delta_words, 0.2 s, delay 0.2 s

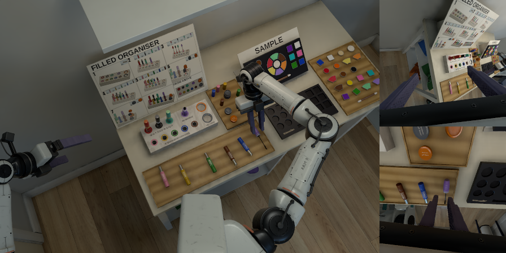R 252 1213 491, 20 89 -42, 93 -4 35, 25. L -373 1022 344, 46 74 49, 71 -64 30, 128. Base. Camera 1284, -1 92 38, 100 1 0

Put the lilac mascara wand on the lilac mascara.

R right 11 down 21 near 1 tipnear 2 ccw 5 tipleft 2 L right 0
